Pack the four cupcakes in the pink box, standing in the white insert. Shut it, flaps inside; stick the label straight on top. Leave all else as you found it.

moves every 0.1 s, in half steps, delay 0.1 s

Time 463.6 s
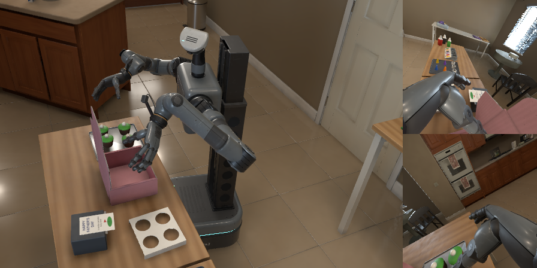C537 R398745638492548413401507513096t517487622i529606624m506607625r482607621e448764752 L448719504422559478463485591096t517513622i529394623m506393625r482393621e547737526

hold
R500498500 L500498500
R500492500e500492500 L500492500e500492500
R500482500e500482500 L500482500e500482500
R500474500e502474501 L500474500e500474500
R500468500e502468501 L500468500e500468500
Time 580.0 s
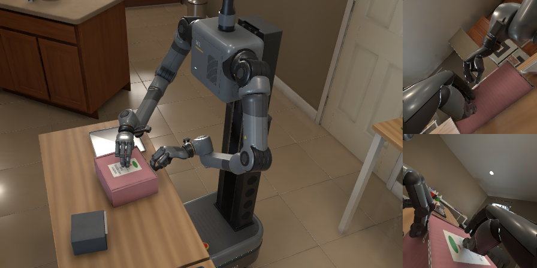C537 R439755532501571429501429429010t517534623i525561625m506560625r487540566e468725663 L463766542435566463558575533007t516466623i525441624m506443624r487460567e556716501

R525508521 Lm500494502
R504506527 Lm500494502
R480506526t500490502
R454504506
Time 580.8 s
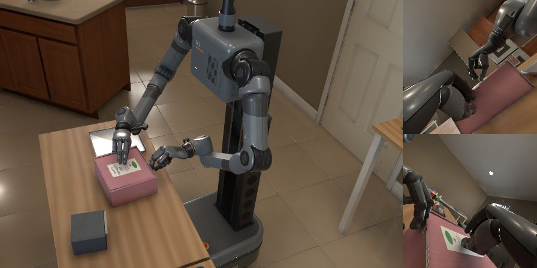C537 R430755534502571429501429429010t520533624i525561625m506560625r487540566e461723660 L463766542435566463558575532010t516466623i525441624m506438626r487460567e556716500

R458506454t494491501 L538480483t500504500i500496500m500497499e521476475
R487508449 L543474472502498501500t500509500i501490500m500493499
R519508449t495490501 L537472462502496501500t500514500i501485500m500489499
R543508472 L532470449500492500500t500517501i502483501m500486500
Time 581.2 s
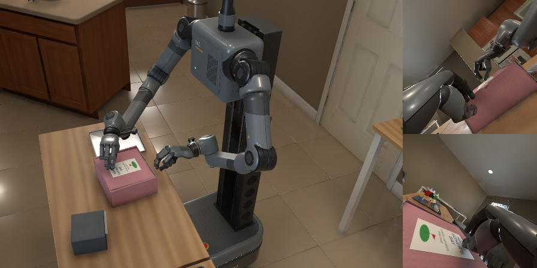C537 R424755524502571429501429429010t515534624i525561625m506560625r487540566e458723651 L471761537435567462557575534021t516471623i525435624m506433625r487460567e562710494

R558508500t499490502 L528466436500488500500t500518500i502483500m500484500
R565508521t501490502 L524466429500486500500t500514500i501487500m500487500
R566508533t503490502 L522466428500486500500e523450471
R565508535 L521466428497486501500m500497500e521448472
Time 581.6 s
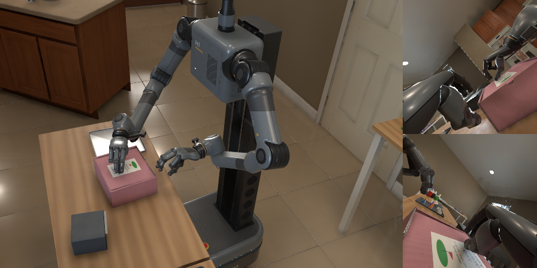C537 R436755525501571429501429429010t513533623i525561625m506560625r487540566e464725657 L477754523439567457555574539059t516491624i527415625m506415625r487460567e569699488

R562504533t504490502 L518468433497486501500e520452479
R538484521t503491502 L512480459
R513464513t503489502i500503500m500503500 L503494486500496500500
R492450525t501490500i501508500m500509500
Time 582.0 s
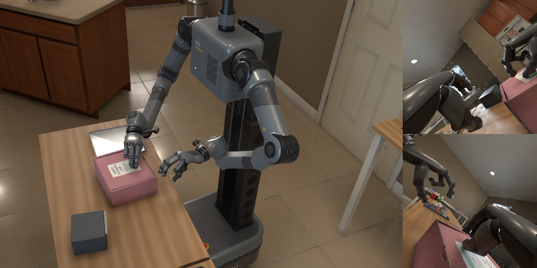C537 R446753531501571430501430429017t517526625i525561625m506560625r487540566e467724665 L480749511442567453552575542063t516493623i527414625m506414625r487460567e571692485

R481450547t500493499i501513500m500514500
R477454564t499491498i502516500m500517500
R475456572t499488499i502517500m500517500e497466564
R472456573i501513500m500513500e503466562
